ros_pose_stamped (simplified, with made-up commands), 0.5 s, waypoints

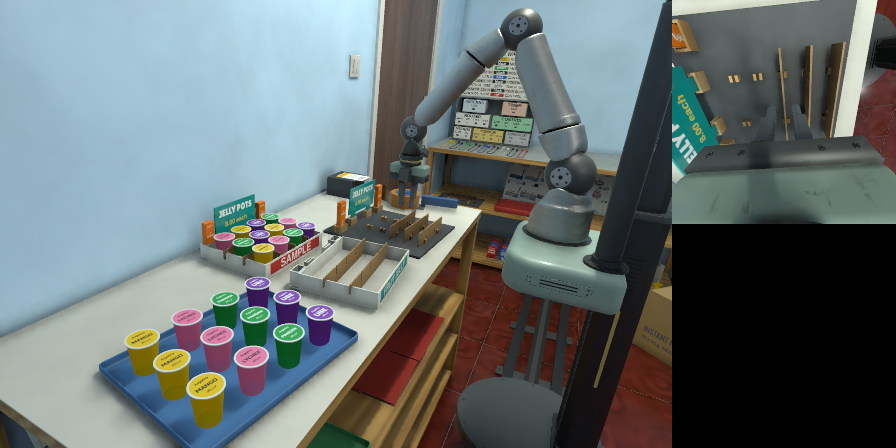R 461 -24 860, 0 0 -100, -100 7 0, 22. Base. Camera 57 1209 1262, 44 -83 -35, -88 -48 4
pose: {position: {x: 0.4614, y: -0.0243, z: 0.8598}, orientation: {x: 0.683, y: -0.731, z: 0.000, w: 0.001}}
gripper: {position: 0.0223}
base: {forward: 0.0000, left: 0.0000, turn_left: 0.000}

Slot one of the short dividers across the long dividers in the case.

pose: {position: {x: 0.4611, y: -0.0239, z: 0.8068}, orientation: {x: 0.680, y: -0.734, z: 0.000, w: 0.001}}
